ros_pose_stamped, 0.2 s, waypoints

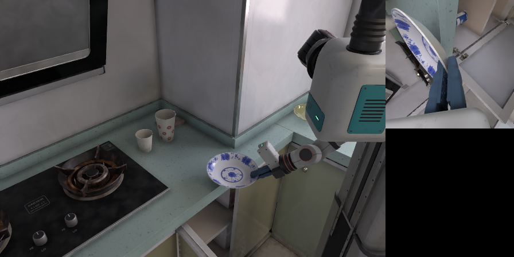R 187 -210 854, 74 -20 -64, -61 17 -77, 4. Camera 394 638 1620, 2 -83 -55, -100 -2 -1
pose: {position: {x: 0.1868, y: -0.2105, z: 0.8536}, orientation: {x: -0.548, y: 0.720, z: -0.337, w: 0.261}}
gripper: {position: 0.0044}

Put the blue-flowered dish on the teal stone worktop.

pose: {position: {x: 0.2093, y: -0.2335, z: 0.8558}, orientation: {x: -0.506, y: 0.747, z: -0.357, w: 0.243}}
gripper: {position: 0.0000}
